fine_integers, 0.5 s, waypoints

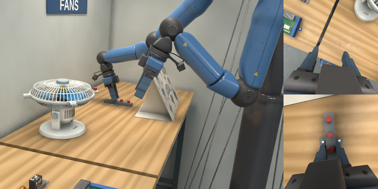R 417 -533 886, -31 13 -94, 39 92 0, 30. L 447 122 1108, 36 -9 -93, -24 -97 0, 66. Base. Camera 691 1083 1376, -24 -93 -27, -97 23 8
41735,-53299,88567,-5638,-27415,-984,3032,44716,12156,110769,30191,-3744,5757,6643,0,0,0

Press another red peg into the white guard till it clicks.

41751,-53306,88533,-5639,-27423,-982,32,44714,12172,110748,30189,-3744,5754,6643,-1,7,3
